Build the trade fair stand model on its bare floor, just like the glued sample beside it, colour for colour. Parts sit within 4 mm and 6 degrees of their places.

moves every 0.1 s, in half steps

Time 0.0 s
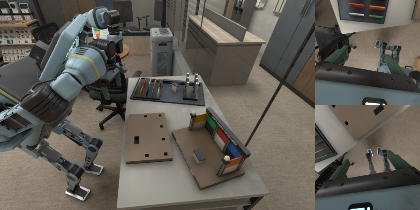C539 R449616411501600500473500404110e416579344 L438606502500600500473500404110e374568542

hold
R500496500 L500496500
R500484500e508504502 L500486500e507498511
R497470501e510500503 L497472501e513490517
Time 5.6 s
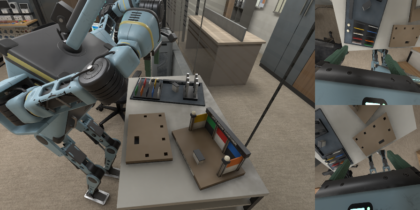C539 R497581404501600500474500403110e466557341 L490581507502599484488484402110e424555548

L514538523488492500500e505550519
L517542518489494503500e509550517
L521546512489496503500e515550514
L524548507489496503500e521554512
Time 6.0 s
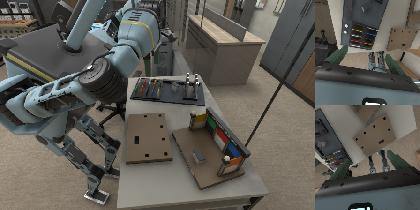C539 R497581404501600500474500403110e466557341 L494591511501597475492475403110e426566552

L525548501489498503500e524552510
L526548495492500502500e531552507
L530546490493502503500e536544503
L531546484495504504500e539542500
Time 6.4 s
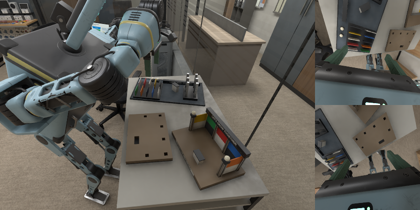C539 R497581404501600500474500403110e466557341 L500601509499595469492469405110e432577553

L532544477498506503500e543540498
L533538473499506502500e545530495
L534534471502506501500e546522493
L532530470504508500500e546514490
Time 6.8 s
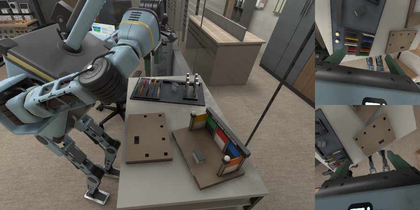C539 R497581404501600500474500403110e466557341 L507609503496595469488469406110e442584552

L530526469506508501500e545510487
L530522469507508500500
L528520473510508499500
Re499500502 L529514475511508497500e540494484
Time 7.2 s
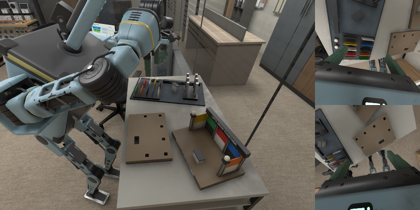C539 R497581404501600500474500403110e466557341 L513614497494597476482475405110e452585549

Re499500502 L527510479511508497500e535484484
L524506479512506496500e532482482
L522506483514506497500e529484483
L522502487514504497500e526480483
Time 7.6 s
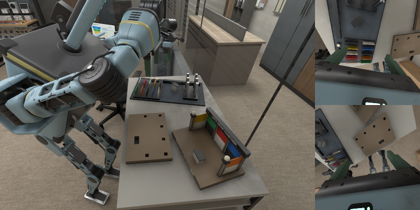C539 R497581404501600500474500403110e466557341 L518615493495599485477485404110e459582546

L520500491514504497500e521480485
L518498494512504496500e520482486
L515498495512502496500e513482489
L513496498509502496500e511478490
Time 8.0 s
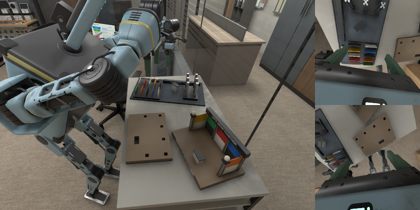C539 R497581404501600500474500403110e466557341 L522615492498600495475495403110e464578543

L510496499508502498500
L509498501507500497500
L507500500505500499500
hold
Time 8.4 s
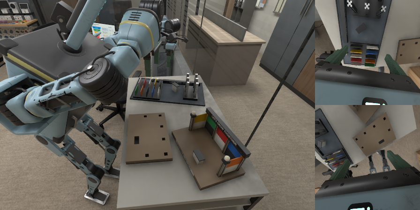C539 R497581404501600500474500403110e466557341 L524614492499600499474499403110e465576542

L502498501503500499500
hold
hold
hold
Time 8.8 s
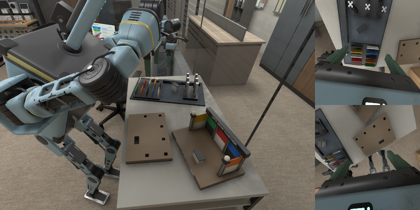C539 R497581404501600500474500403110e466557341 L524614492500600500474500403110e466575541

L505502503500510500500
L510506506500518500500
L516520508498526499500
L520536510498530499500e500502500
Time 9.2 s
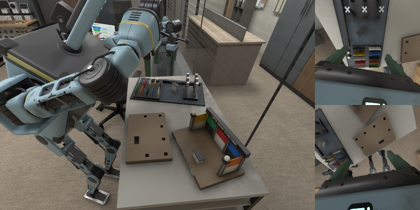C539 R497581404501600500474500403110e466557341 L526617493500600499460499408110e466576541

L519548511501532498500
L521550512501534498500
L521556512500534500500
L522560511500532500500
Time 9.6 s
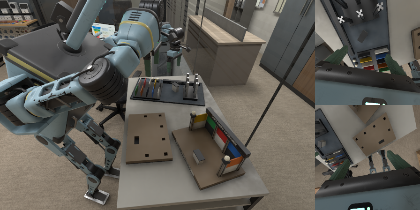C539 R497581404501600500474500403110e466557341 L530628496500600500438500421110e467578541

L522566511501532498500
L520572510499532497500
L517576510499530497500
L517576510500528500500
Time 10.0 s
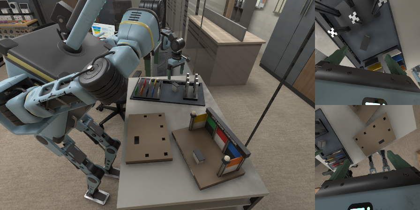C539 R497581404501600500474500403110e466557341 L534644498500600500422500438110e469581540

L514566508500520500500e513506494
L510554503498512499500
L504538500499506497500
L502528501
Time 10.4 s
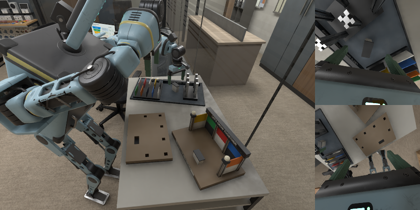C539 R497581404501600500474500403110e466557341 L536654499500600499417500445110e471583539

L500512500
L500504500500500500500
L500500500
hold
L500500500500500500460
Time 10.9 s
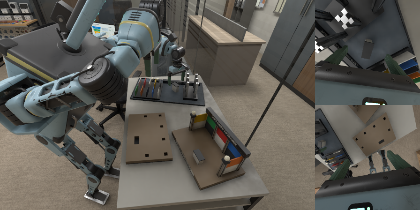C539 R497581404501600500474500403110e466557341 L536656499500600499417500445110e471583539

L499508502502500501460
L498518503503500502460
L499528502502500501461
L500532500
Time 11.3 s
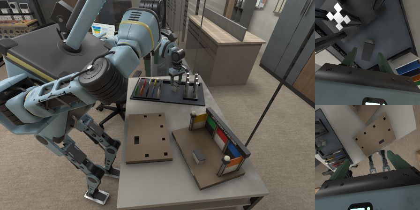C539 R497581404501600500474500403110e466557341 L536661499500600501416500445053e472584538

L499526502
L500518500
hold
hold
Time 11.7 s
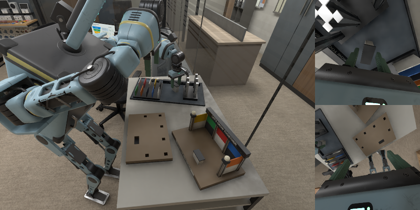C539 R497581404501600500474500403110e466557341 L536664499500600501416500445050e473585538

L500500500
L500500500500500500460
L500500500500500500460
L500500500500500500460
L500500500500500500470
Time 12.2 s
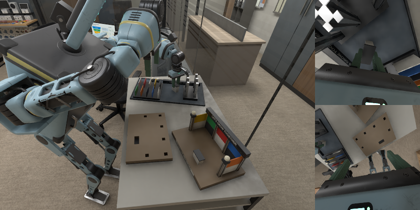C539 R497581404501600500474500403110e466557341 L536664499500600501416500445029e473585538

hold
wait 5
Le496514502
Le495520504
L501500503e496522502
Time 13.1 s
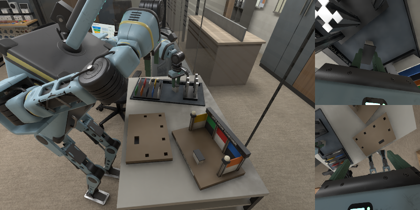C539 R497581404501600500474500403110e466557341 L536664499500600501416500445029e472587538

Le496520502
hold
L500498500503500499500e496516502
L498482499e492514505
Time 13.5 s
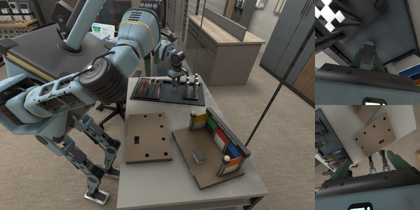C539 R497581404501600500474500403110e466557341 L536664499500600501417500445029e471591538

L494470491500502500500
L484456469500504500500
L472454446500506500500
L462458423500510500500
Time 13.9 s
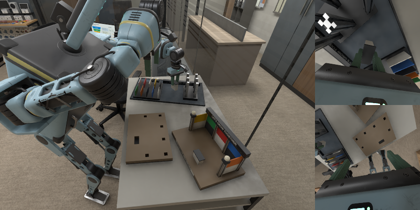C539 R497581404501600500474500403110e466557341 L534657495500600501415501447029e471591539

L455468412499512502500
L453476404499512502500
L451482403499510502500
L451488403500512500500e540492465
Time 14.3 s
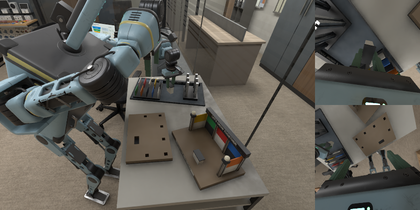C539 R497581404501600500474500403110e466557341 L523650473500600501411501454029e476590535

L450490405500512500500
L451492403499512502500
L451496403499512502500
L451498403500512500500
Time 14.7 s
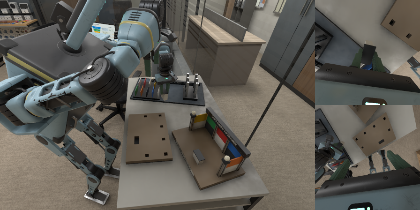C539 R497581404501600500474500403110e466557341 L513648455500600501408500462029e486590525

L451498403500512500500
L451500403499512502500e549500427
L450502402497512501500e546498416
L451504403498510499500
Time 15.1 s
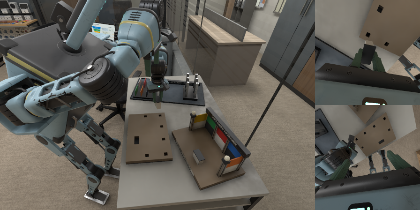C539 R497581404501600500474500403110e466557341 L501648431500600501404500471029e497590508

L451506403500510500500
L451506403500512500500
L451508403500512500500
L453510404497512501500e517506394
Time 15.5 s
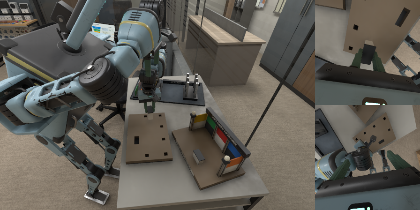C539 R497581404501600500474500403110e466557341 L490649410500600501402501479029e504593486

L453512404497512501500e510504394
L454514407498512499500
L456518410500510500500
L462520423500508500500
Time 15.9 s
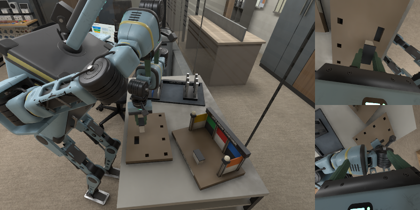C539 R497581404501600500474500403110e466557341 L480653390500600500401500487029e505595463

L471520440498508499500
L481520463
L489518479
L496510491
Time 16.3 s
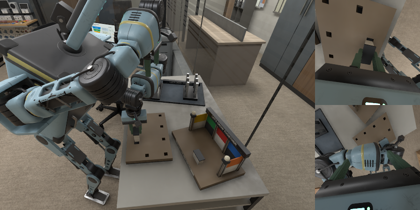C539 R497581404501600500474500403110e466557341 L475657380501600500400501491029e503598453

L499504497
L500500500500502500500
hold
hold
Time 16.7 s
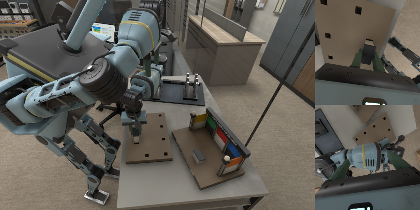C539 R497581404501600500474500403110e466557341 L475657380501600500400501492029e503598453

L499504497
L498510496
L498512496502500501500
L498508499
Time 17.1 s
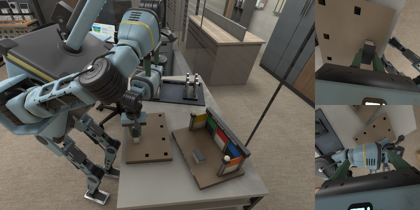C539 R497581404501600500474500403110e466557341 L475659379500600500400500492029e502599452

L500508500
L500510500
L500514500
L500516500
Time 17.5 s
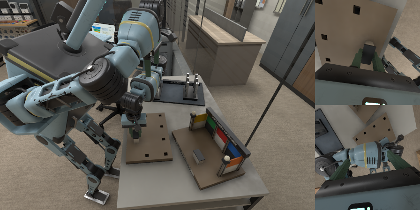C539 R497581404501600500474500403110e466557341 L475661379500600500400500492029e502600452

L500518500e498504499
L500516500
hold
hold
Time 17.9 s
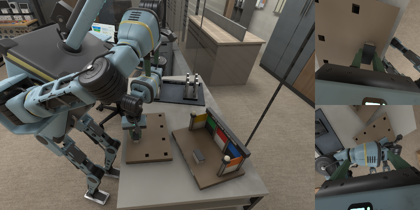C539 R497581404501600500474500403110e466557341 L475664379500600500400500492029e502601452

hold
L500506500500500500517
hold
hold
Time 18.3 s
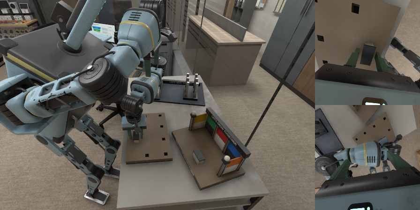C539 R497581404501600500474500403110e466557341 L475665379500600500400500492046e502601452

hold
L500496500
L500484500
L500470500
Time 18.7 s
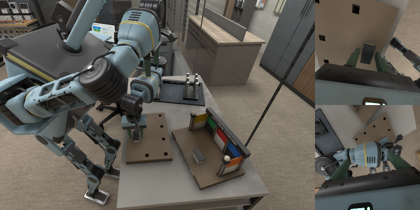C539 R497581404501600500474500403110e466557341 L475662379500600500400500492046e502601452

L500460500
L500460500
L500474500
hold
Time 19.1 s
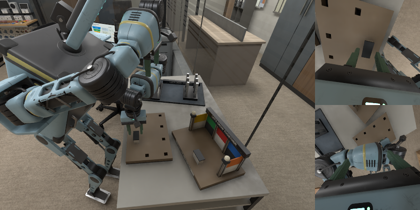C539 R497581404501600500474500403110e466557341 L475656379500600500400500492046e503597452

hold
L500500500
B499500499
B497503489
B494507472
B491511456
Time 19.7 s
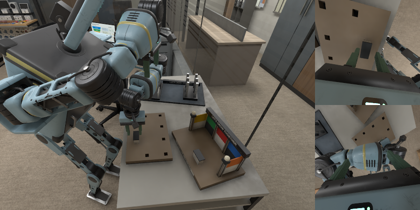C539 R496581401501600500471500404110e462557339 L473656378500600500400500495046e503597449

B490513450
B491512456
B494508471
hold
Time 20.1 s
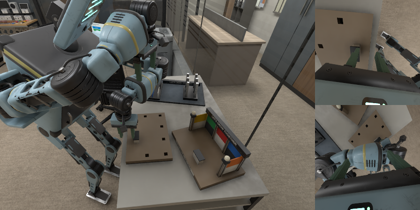C539 R491581394501600500459500409110e450557336 L465656373500600500400500508046e504597440

hold
hold
hold
hold
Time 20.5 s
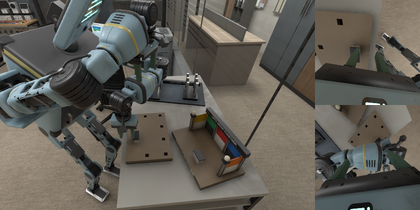C539 R491581394501600500459500409110e450557336 L465656373500600500400500508046e504597440

hold
hold
R492500486e490490482
R481500470e479480462
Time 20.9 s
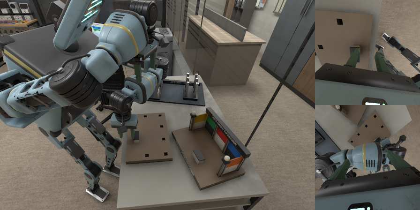C539 R491581394501600500459500409110e449556335 L465656373500600500400500508046e504597440

R468498448e461468437
R458496430e444458422
R450496416e431458414
R445498409e430478411
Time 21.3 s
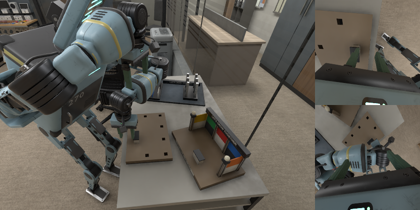C539 R482581379501600500459500409110e438548319 L465656373500600500400500508046e504597440

R443498405e433498413
R443498405e436512417
R445498406e434518423
R445498406e421508429
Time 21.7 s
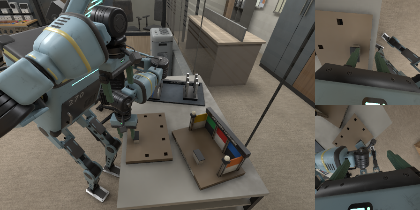C539 R470581358501600500459501409110e424550301 L465656373500600500400500508046e504597440

R443498405e410502436
R443496405e411510442
R443498405e418524446
R443498405500500500500e420530451
